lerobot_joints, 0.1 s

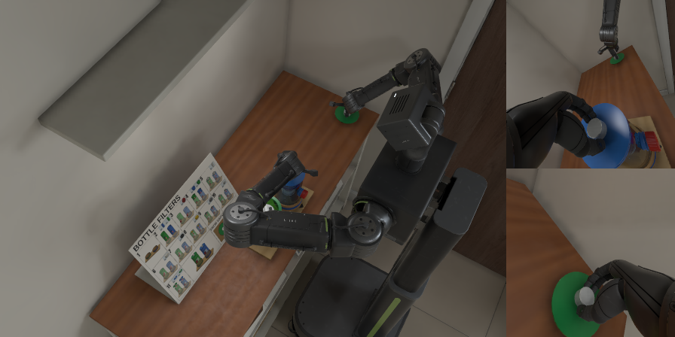R joints 56 72 -107 94 30 -62 133, 380 -509 26, 0 0 -100, 25 -97 0, 26, tips 13 19 105, 20 58 105, 6 57 105, -8 34 56, -18 33 50. L joints 90 30 -111 123 49 -45 50, 393 -27 218, 0 0 -100, -49 87 0, 34, tips 12 -15 105, 20 -62 105, 6 -62 105, -9 -35 48, -19 -35 43. Torso joints 839. Base. Camera 21 826 1704, 28 -45 -85, -85 -53 0
{"right_j1.pos": 55.9, "right_j2.pos": 72.1, "right_j3.pos": -106.7, "right_j4.pos": 93.8, "right_j5.pos": 30.2, "right_j6.pos": -62.3, "right_j7.pos": 133.0, "right_grip.pos": 32, "right_thumb_x.pos": 12.7, "right_thumb_y.pos": 19.1, "right_thumb_z.pos": 104.6, "right_index_x.pos": 20.3, "right_index_y.pos": 57.7, "right_index_z.pos": 105.2, "right_middle_x.pos": 5.6, "right_middle_y.pos": 56.9, "right_middle_z.pos": 105.5, "right_ring_x.pos": -8.0, "right_ring_y.pos": 33.6, "right_ring_z.pos": 55.6, "right_little_x.pos": -17.7, "right_little_y.pos": 33.0, "right_little_z.pos": 50.2, "left_j1.pos": 89.6, "left_j2.pos": 30.4, "left_j3.pos": -110.8, "left_j4.pos": 123.4, "left_j5.pos": 48.6, "left_j6.pos": -45.0, "left_j7.pos": 50.3, "left_grip.pos": 42, "left_thumb_x.pos": 12.0, "left_thumb_y.pos": -15.5, "left_thumb_z.pos": 104.5, "left_index_x.pos": 19.8, "left_index_y.pos": -61.8, "left_index_z.pos": 105.4, "left_middle_x.pos": 5.6, "left_middle_y.pos": -62.1, "left_middle_z.pos": 105.4, "left_ring_x.pos": -8.9, "left_ring_y.pos": -35.4, "left_ring_z.pos": 47.6, "left_little_x.pos": -18.7, "left_little_y.pos": -34.9, "left_little_z.pos": 43.2, "t1.pos": 839.4, "forward.pos": 0.0, "left.pos": 0.0, "turn_left.pos": 0.0}

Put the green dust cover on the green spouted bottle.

{"right_j1.pos": 55.9, "right_j2.pos": 72.1, "right_j3.pos": -106.7, "right_j4.pos": 93.8, "right_j5.pos": 30.2, "right_j6.pos": -62.3, "right_j7.pos": 133.0, "right_grip.pos": 13, "right_thumb_x.pos": 12.7, "right_thumb_y.pos": 24.0, "right_thumb_z.pos": 104.1, "right_index_x.pos": 19.7, "right_index_y.pos": 56.4, "right_index_z.pos": 105.1, "right_middle_x.pos": 5.6, "right_middle_y.pos": 55.4, "right_middle_z.pos": 105.0, "right_ring_x.pos": -8.0, "right_ring_y.pos": 33.6, "right_ring_z.pos": 55.2, "right_little_x.pos": -17.2, "right_little_y.pos": 33.0, "right_little_z.pos": 50.5, "left_j1.pos": 89.6, "left_j2.pos": 30.4, "left_j3.pos": -110.8, "left_j4.pos": 123.4, "left_j5.pos": 48.6, "left_j6.pos": -45.0, "left_j7.pos": 50.3, "left_grip.pos": 49, "left_thumb_x.pos": 12.1, "left_thumb_y.pos": -13.2, "left_thumb_z.pos": 104.5, "left_index_x.pos": 19.8, "left_index_y.pos": -64.5, "left_index_z.pos": 105.4, "left_middle_x.pos": 5.6, "left_middle_y.pos": -65.4, "left_middle_z.pos": 105.4, "left_ring_x.pos": -8.9, "left_ring_y.pos": -34.5, "left_ring_z.pos": 52.2, "left_little_x.pos": -18.2, "left_little_y.pos": -33.5, "left_little_z.pos": 47.2, "t1.pos": 839.4, "forward.pos": -0.1, "left.pos": 0.0, "turn_left.pos": 0.0}
